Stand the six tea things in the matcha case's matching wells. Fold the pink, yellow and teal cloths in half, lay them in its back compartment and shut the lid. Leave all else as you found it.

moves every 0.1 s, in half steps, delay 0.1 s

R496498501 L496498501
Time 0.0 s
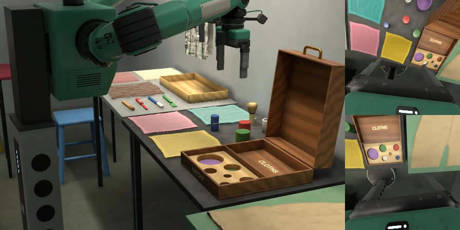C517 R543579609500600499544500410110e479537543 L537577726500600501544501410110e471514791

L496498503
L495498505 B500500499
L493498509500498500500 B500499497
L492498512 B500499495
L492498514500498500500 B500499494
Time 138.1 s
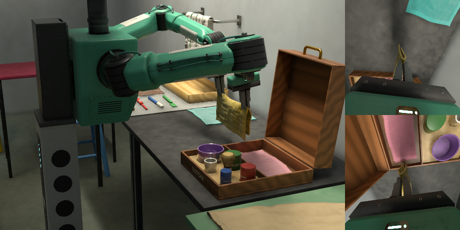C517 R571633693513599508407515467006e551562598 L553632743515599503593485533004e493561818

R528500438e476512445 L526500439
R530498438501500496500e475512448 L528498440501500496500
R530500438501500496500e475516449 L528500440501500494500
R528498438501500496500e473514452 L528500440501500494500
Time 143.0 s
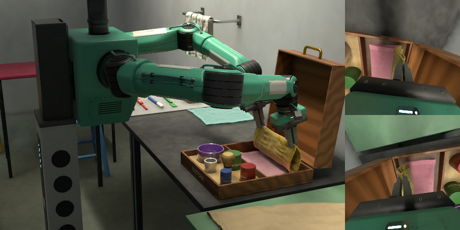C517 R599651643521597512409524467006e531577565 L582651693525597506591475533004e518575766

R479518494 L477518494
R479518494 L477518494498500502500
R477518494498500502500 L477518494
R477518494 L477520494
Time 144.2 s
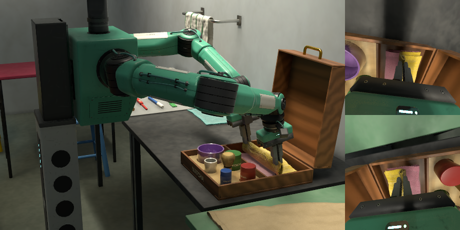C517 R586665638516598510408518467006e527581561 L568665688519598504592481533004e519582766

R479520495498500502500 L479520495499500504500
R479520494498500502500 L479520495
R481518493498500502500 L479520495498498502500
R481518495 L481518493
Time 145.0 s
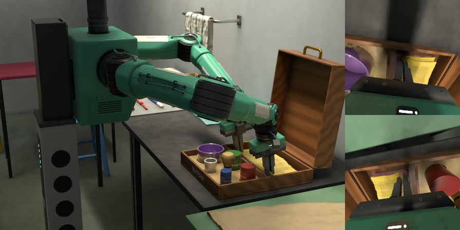C517 R580672636513599509407515467006e525583559 L562672686516599503593484534004e519586765

L496500503
hold
hold
R498498500500500500514 L498498500500500500516
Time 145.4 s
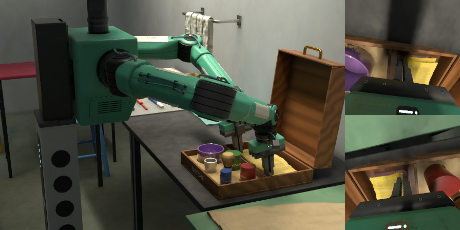C517 R580672636513599508407515466006e525583560 L562672686515599503593485534004e519586766

hold
hold
hold
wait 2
R496476501 L496476501
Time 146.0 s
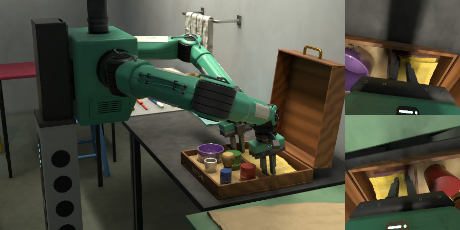C517 R580672636513599508407515466020e525583560 L562672686515599503593485534020e519586766

R496452501 L496452501
R494426501 L494426501
R490410504 L492412501
R490406512e491476495 L490408512
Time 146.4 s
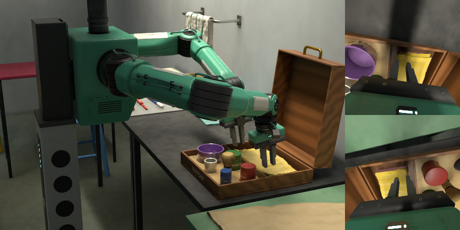C517 R579659636513599508407515467020e522581557 L561659686516599502593484534020e518579768

R487414529500500500504 L489414530500500502504e489448532
R485436555498500502500 L485438557
R481462578 L483462576498502502500
R479484591498502502500 L481486591
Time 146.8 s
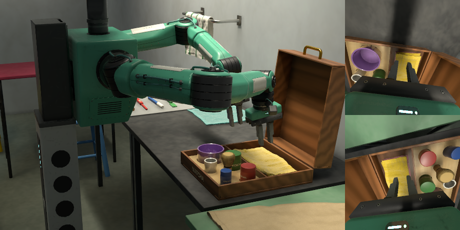C517 R577645646512599508407514466024e527575561 L559645697515599502593486533024e515570779

R480494595498502502505 L482494594498502502505
R479500593 L479498593
R479500593500500502503 L479498591501500504503
R477498593501502504500e558484579 L479500593501500504500
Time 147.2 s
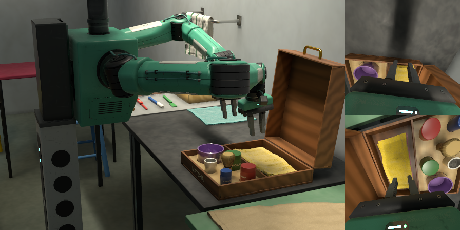C517 R573645666511599507406512467032e540572575 L555645716513599501594487533032e508569797

R477498593499502504503e554480580 L482500594499502504500
R479498593e551488585 L482498594
R479498591500500502500e545494586 L481498592498502502505
R479498591500500502500e541494588 L481498591
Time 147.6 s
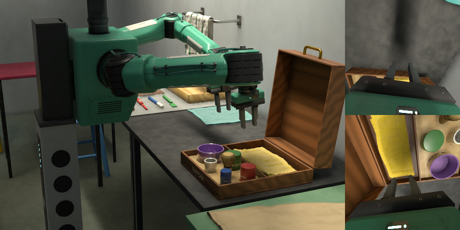C517 R569645686508599506406510468035e550569593 L552645736511599500594490532037e498569814

R477498591500502502505e536494591 L479500591501500504503
R477498593500502502500e532496594 L481498592501500504500
R479498593498500502503e528498595 L481498592499502504503
R479498593498500502500e524500593 L481498592
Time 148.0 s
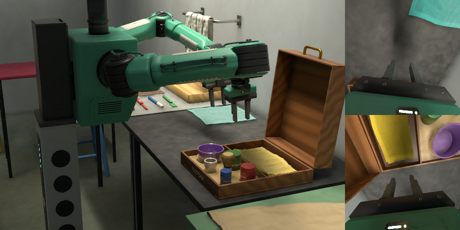C517 R565645706506600505405508469043e557567613 L548645756508600499595492531043e486570827

R481500592500502502503e519504596 L481502592500500502503
R489504591501502504500e514508595 L491504591500500502500
R499508589 L501510589499500504500
R515516587500500502500 L517516586
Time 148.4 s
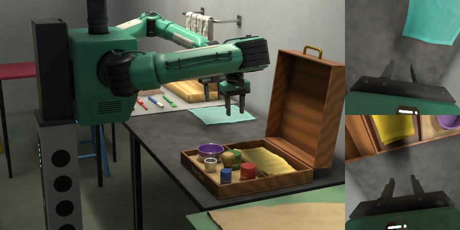C517 R563647728504600504405505470046e560568633 L546647778506600498595495531046e474572837

R526522583500500502500 L528522582501502504500e488514510
R537526577500500502500 L537526577
R543530574500500502503 L543528574500500502503
R547532571500500502500 L545530573498500502500
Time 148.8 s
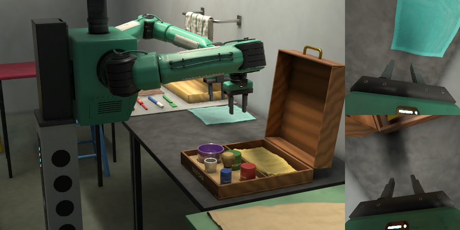C517 R570652743502600503405503470047e560575651 L554652793504600498595497530046e472575839

R544530570500500502503 L546528569498500502504
R542526566500500502500 L542528566
R538522556500500502500 L536522557
R529518540 L527516542502500502500
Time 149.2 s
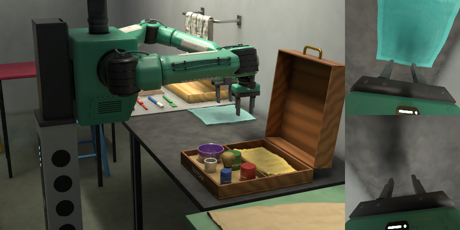C517 R579658758499600503405500470050e557582668 L563659808502600497595499530050e475580837

R519512527 L519508527
R510504512 L508504511
hold
L500496498
